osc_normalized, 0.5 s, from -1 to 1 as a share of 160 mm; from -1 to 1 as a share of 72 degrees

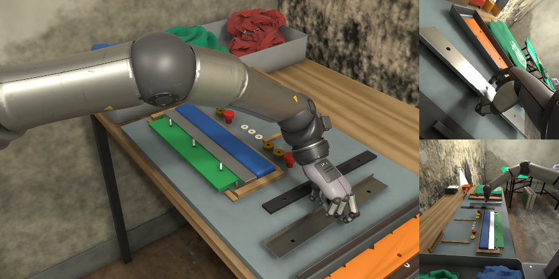R 564 -406 27, 0 0 -100, 5 -100 0, 20, tips 14 16 91, 15 61 92, 5 37 53, -8 36 47. Base. Camera 85 -756 582, 44 69 -57, 83 -55 -3

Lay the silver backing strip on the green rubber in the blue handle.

[0.000, 0.002, 0.076, 0.000, 0.000, 0.000, 0.87, 0.000, 0.000, 0.000, 0.000, 0.000, 0.000, 0.000, 0.000, 0.000, 0.000, 0.000, 0.000, 0.000, 0.000, 0.000]
